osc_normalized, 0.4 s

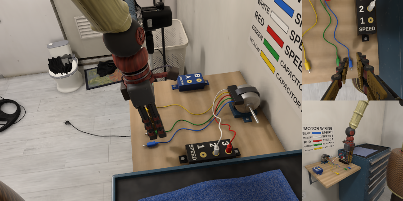R 515 215 81, 15 -12 -98, -18 -98 9, 21. Camera 441 -215 618, 11 70 -70, 97 -24 -9

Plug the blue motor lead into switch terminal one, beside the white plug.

[-0.015, 0.022, -0.158, 0.161, 0.351, 0.123, 0.68]
